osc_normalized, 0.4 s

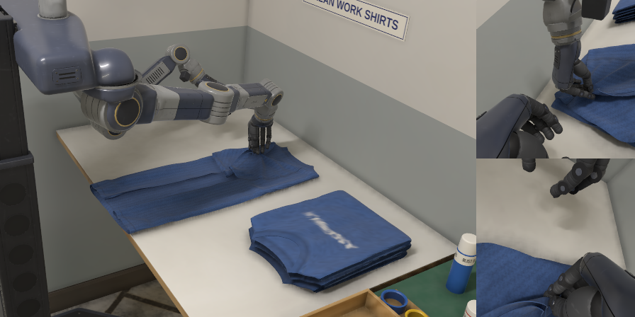R 652 43 840, -9 -19 -98, 41 89 -21, 0, tips 15 51 121, 23 55 127, 4 43 124, -13 47 122, -28 49 109. L 591 178 921, 10 -8 -99, -84 53 -12, 31, tips 15 -24 124, 21 -70 125, 4 -70 125, -12 -71 122, -28 -72 109. Base. Camera -320 -1288 1692, 50 73 -47, 84 -53 7

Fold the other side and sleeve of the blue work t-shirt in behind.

[0.000, 0.000, 0.000, 0.000, 0.000, 0.000, 0.99, 0.000, 0.000, 0.000, 0.000, 0.000, 0.000, 0.000, 0.000, 0.000, 0.000, 0.000, 0.000, 0.000, 0.000, 0.000, -0.064, -0.078, -0.133, -0.051, -0.089, -0.251, 0.36, 0.000, 0.000, 0.000, 0.000, 0.000, 0.000, 0.000, 0.000, 0.000, 0.000, 0.000, 0.000, 0.000, 0.000, 0.000, 0.000, 0.000, 0.000]
